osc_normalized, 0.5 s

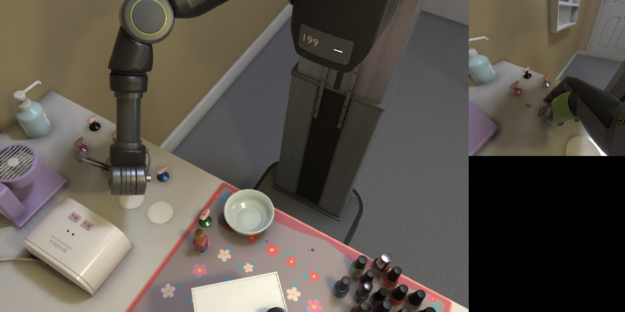R 411 -369 32, 21 -62 -76, -97 -19 -12, 3, tips 16 37 113, 20 62 112, 7 50 68, -12 46 61, -26 44 56. Camera 754 191 876, -50 -31 -81, -52 85 0

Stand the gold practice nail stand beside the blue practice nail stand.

[0.004, 0.003, 0.225, 0.000, 0.000, 0.000, 0.99, -0.004, -0.008, 0.000, 0.001, -0.009, -0.001, 0.000, 0.000, -0.010, 0.000, 0.000, -0.010, 0.000, 0.000, 0.000]
